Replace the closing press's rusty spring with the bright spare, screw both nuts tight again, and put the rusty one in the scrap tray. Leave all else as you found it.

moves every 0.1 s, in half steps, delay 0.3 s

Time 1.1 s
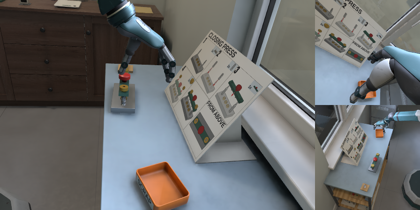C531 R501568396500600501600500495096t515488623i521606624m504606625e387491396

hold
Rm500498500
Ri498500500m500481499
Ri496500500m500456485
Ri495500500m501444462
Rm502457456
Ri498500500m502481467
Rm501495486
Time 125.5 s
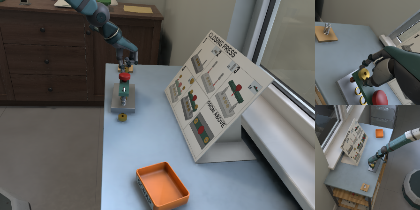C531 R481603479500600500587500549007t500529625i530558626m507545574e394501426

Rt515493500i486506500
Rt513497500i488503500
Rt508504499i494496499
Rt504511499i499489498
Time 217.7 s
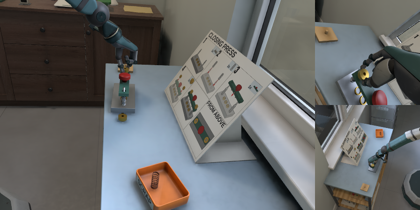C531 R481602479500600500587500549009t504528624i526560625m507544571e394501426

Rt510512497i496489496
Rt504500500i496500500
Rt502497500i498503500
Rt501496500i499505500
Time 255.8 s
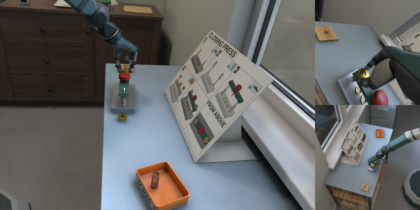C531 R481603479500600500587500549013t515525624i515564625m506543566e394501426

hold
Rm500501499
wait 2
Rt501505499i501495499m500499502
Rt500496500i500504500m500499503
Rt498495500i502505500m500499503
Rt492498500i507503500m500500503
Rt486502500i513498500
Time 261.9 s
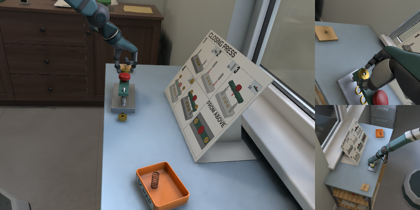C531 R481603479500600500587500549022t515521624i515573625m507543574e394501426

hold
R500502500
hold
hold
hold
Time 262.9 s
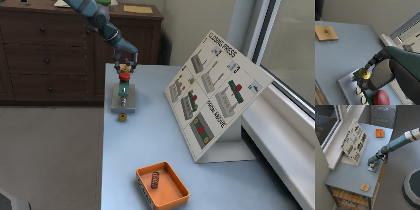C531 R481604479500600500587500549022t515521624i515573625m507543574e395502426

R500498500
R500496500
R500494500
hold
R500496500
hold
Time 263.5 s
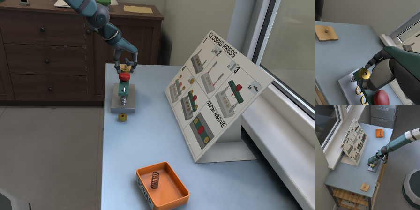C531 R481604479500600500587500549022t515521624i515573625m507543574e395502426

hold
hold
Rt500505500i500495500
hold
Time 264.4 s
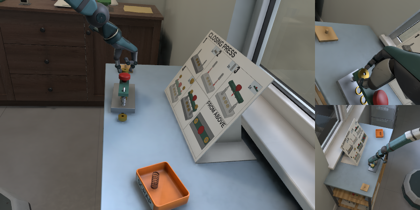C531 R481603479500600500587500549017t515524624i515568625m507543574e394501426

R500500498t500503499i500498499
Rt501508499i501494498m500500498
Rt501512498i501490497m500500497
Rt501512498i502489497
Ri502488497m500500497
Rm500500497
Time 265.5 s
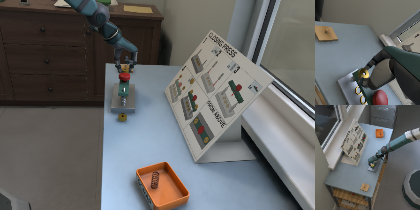C531 R481603479500600500587500549014t515525624i516564625m507543569e394501426

Rm500500497
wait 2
R500498500t500506499i500494498
Rt500499500i500499500m500500501
R500496500t500498500i500502500
R500494500t500496500i500504500
R500484500t500490500i500513500m500500502
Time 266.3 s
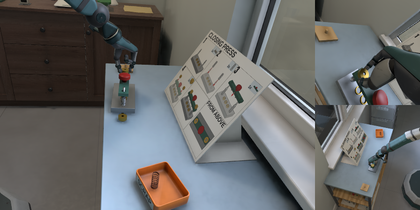C531 R481603479500600500587500549014t515525624i516564625m507543564e394501426

R500472498t500488500i500516500m500500506
R500456492500502500500t500493500i500512500
R501448479500504500500i500505500m499500506
R503460448500508500500m499500504
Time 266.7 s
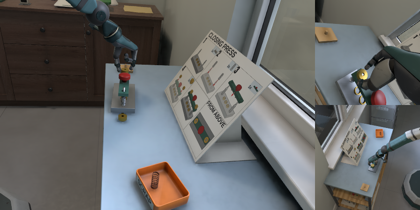C531 R481600479500600500587500549029t515516624i516576626m507543567e393500425

R506478418500514500500
R508490399500518500500m500500502
R509496397500518500500
R507500395498518500500
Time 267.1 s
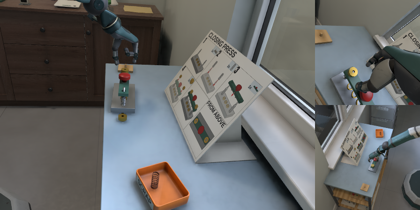C531 R482592472500600500589500545034t515513624i516581626m506543573e390496421

R509502395498518500500
R509502395498520500500
R509508397500520500500
R508532407500518500500
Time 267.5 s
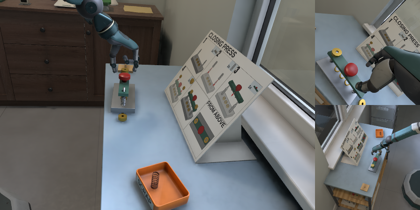C531 R483591451500600500594500533034t515513624i516581626m506543574e387492414

R506556426498514500500
R505570455
R501570479
R500558492
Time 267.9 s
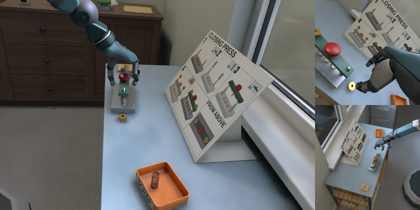C531 R484596432500600501598500520034t515513624i516581626m506543574e386491407

R501542496
R500522498
hold
hold
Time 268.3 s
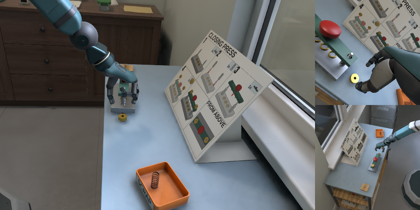C531 R485609428500600500598500519034t515513624i516581626m506543574e393495407

hold
R502510500t500505500i499495500
R504522499
R506536499i500495500
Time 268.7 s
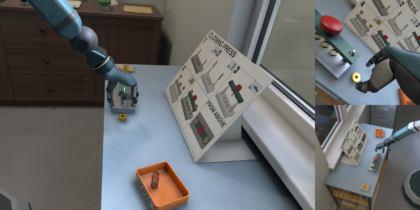C531 R485611428500600500598500519034t515513624i516581626m506543574e395497407

R506544499500502500500t500504500i500495499
R504540501t500501500i500499500
R502532500
R500522500i500501500
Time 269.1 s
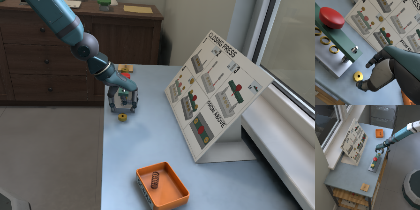C531 R485616427500600500598500519027t515518624i515576626m506543574e398499408

R500514500500500500500
hold
hold
hold
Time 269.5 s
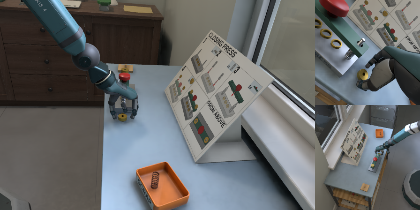C531 R486622427500600500598500518026t515518624i515575626m506543574e402502408

Rt500505500i500495500
hold
Rt500505500i500495500
Rt500504500i500495500
Rt500504500i500495500
Rt500504500i500495500
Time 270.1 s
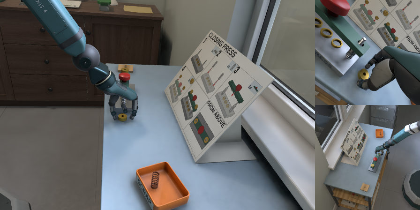C531 R486623428500600500598500518021t515521624i515572625m506543574e402503408

Rt500505500i500495500
Rt500501500i500498500
Rt500505499i500495499m500500499
Rt500509497i501491497m500500497
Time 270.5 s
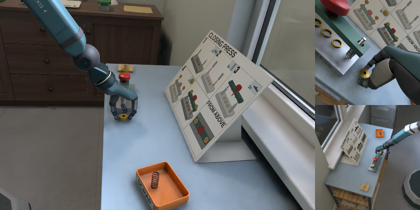C531 R486623428500600500598500518015t515525625i515567626m506543574e402503408

Rt501511497i502489497
Rm500500497
R500494500t501512497i501489497m500500497
R500484500m500500497
R500470500t501511498m500500497
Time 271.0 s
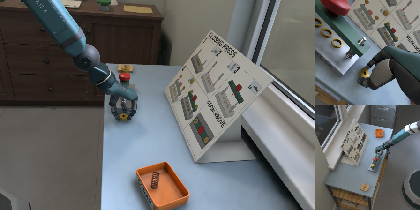C531 R486623428500600500598500518013t515526624i516565625m506543572e402503408

R500458500
R500442500m500500497
R500428500
R500418506m500500497
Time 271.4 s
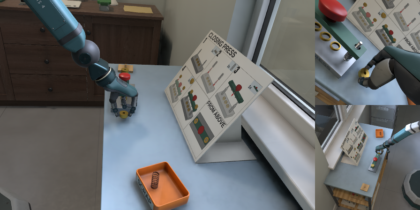C531 R486619428500600500598500518013t515526624i515565625m506543568e401501408

R498414515500496500500
R496430534500492500500
R494460557500488500500m500501498
R496490565500488502500
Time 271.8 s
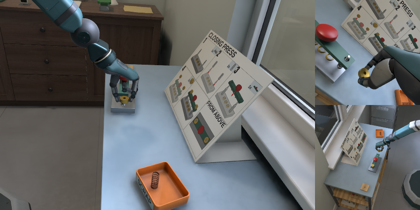C531 R486603428500600500598500518013t515526624i515565625m506543565e393495407

R496502559500490502500
R496508540500492500500
R498512523
R499512511
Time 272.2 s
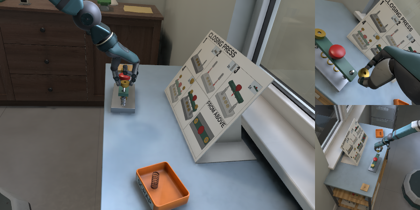C531 R485596439500600500597501526013t515526624i515565625m506544563e388492409

R499506504
hold
hold
hold
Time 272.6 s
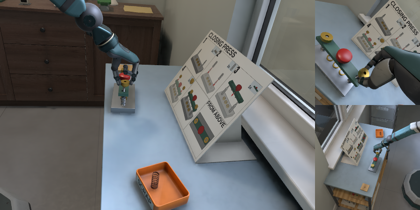C531 R485599443500600500596500529013t515526624i515565625m506544563e390494411

R498502500
R496506501
R496508499
R498510499
R500512500
R500512500
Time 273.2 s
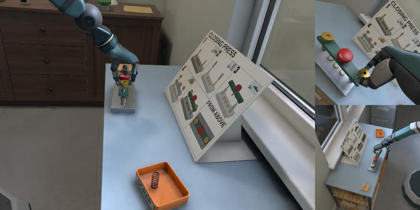C531 R484599443500600500596500529013t515526624i515565625m506544563e390494411

R500508500
hold
hold
hold
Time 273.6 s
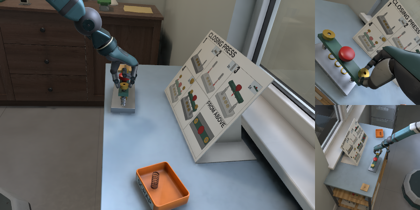C531 R484602443500600500596500529013t515526624i515565625m506544563e391495412

Rt501510498i502490498m500500501
Rt500500499i500500499m500500502
Rt500495500i500505500m500500503
Rt496496500i504504500
Rt489499500i510501500m500500502
R500500500500500500500t484505500i515495500m500500502
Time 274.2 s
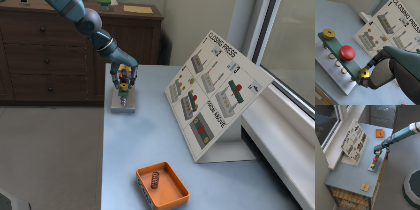C531 R484602443500600500596500529015t515525624i515566625m506544564e391495412

Rt485508500i514492500
Rt493509500i507492500m500500502
Rt502511500i499490499
Rt509513499i494488497
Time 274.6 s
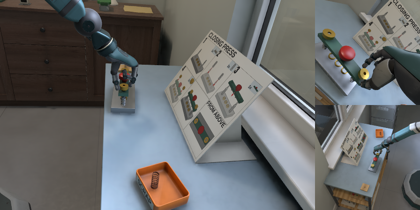C531 R484602443500600500596500529016t502525625i527567625m506544567e391495412

Rt511508500i493490497
Ri494492497m500500501
Rt511506499i494492497
Rt511507499i494492497
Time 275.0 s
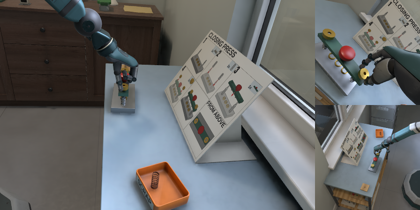C531 R484602443500600500596500529003t500533625i530559625m506544568e391495412

Rt511508498i493492496
Rt512508498i493492496
Rt512509497i493491496
Rt512510497i494490497
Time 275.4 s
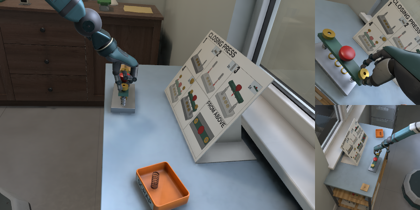C531 R484602443500600500596500529007t503530625i527561626m506544569e391495412

Rt511512497i495489497
Rt505500500i496501500
Rt503498500i498503500
R500500500t501495500i499505500
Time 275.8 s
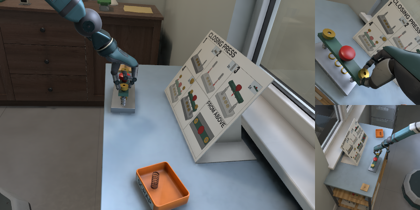C531 R484602443500600500596500529013t511526625i518565626m506544569e391495412

Rt499497499i502504499
Rt492499500i508501500
Rt486504500i514496500
Rt484507500i515493500
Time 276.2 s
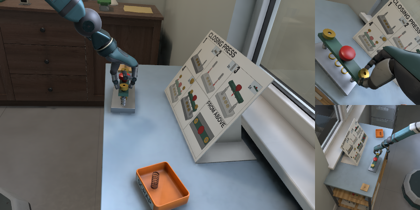C531 R484602443500600500596500529018t515523625i515569626m506544569e391495412

Rt490509500i510492500m500500501
Rt499510500i502491499
Rt507512499i495489497
Rt510512499i493488497
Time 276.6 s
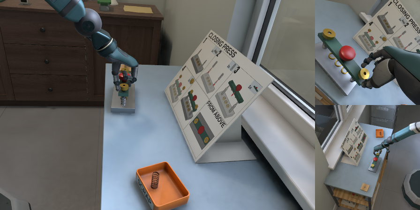C531 R484602443500600500596500529013t500526625i530565626m506544569e391495412

Rt510507499i494491497
Ri494492497
Rt511506499i493492497
Rt512507499i493492497
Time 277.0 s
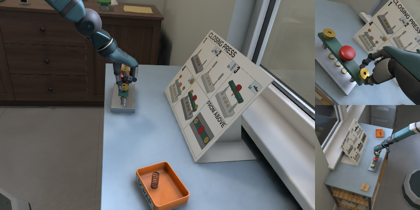C531 R484602443500600500596500529003t500533625i530559625m506544570e391495412

Rt512508498i493492496
Rt512509497i493491496
Rt512510497i494490496
Rt511511497i495490497
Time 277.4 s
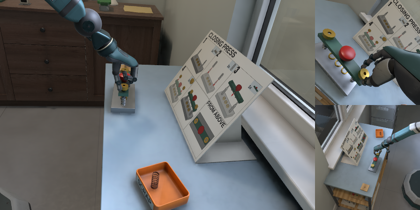C531 R484602443500600500596500529009t504529625i525562626m506544570e391495412

Rt509512497i497489497
Rt503499500i497502500
Rt502496500i499504500
Rt500496500i500505500
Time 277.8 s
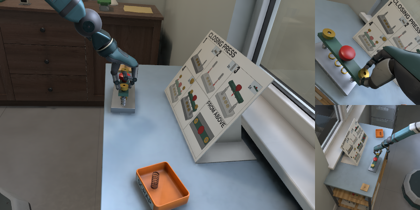C531 R484602443500600500596500529013t513526625i517565625m506544570e391495412

R500500500t495498500i505503500
Rt488501500i511499500
Rt484506500i515494500
Rt486508500i513492500
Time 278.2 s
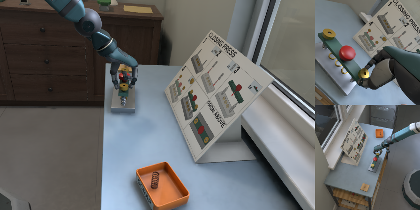C531 R484602443500600500596500529019t515523625i516569625m506544570e391495412

Rt495509499i506491499
Rt504512499i497489498
Rt510513499i493488497
Rt511507500
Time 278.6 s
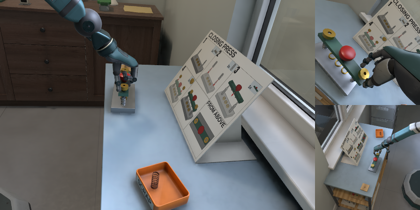C531 R484602443500600500596500529012t497527625i532564626m506544570e391495412

Ri494492497
Rt511506499i494492497
Rt511507499i493492497
Rt512508498i493492496
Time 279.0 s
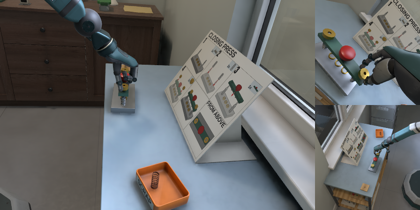C531 R484602443500600500596500529004t500533625i530559625m506544570e391495412

Rt513508497i493492496
Rt513509497i493491496
Rt512511497i494490497
Rt510512497
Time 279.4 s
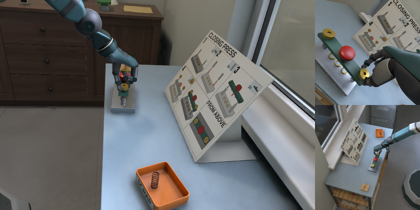C531 R484602443500600500596500529009t504529625i524563626m506544570e391495412

Rt504500500i497501500
Rt502497500i499503500
Rt501495500i499504500
Rt498497500i503503500
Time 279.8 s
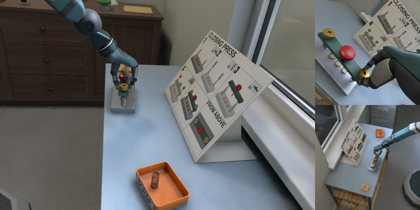C531 R484602443500600500596500529013t514526625i516565626m506544570e391495412

Rt491500500i509500500
Rt485505500i514496500
Rt484508500i514493500
Rt491509499i508492499
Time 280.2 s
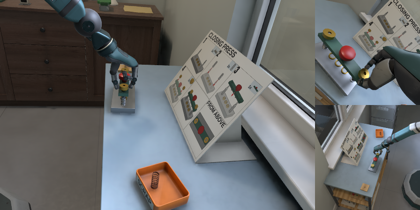C531 R484602443500600500596500529020t514522625i517569626m506544570e391495412

Rt501510499i501490498
Rt508512499i495488497
Rt509511499i493488497
Rt510507500i494492498
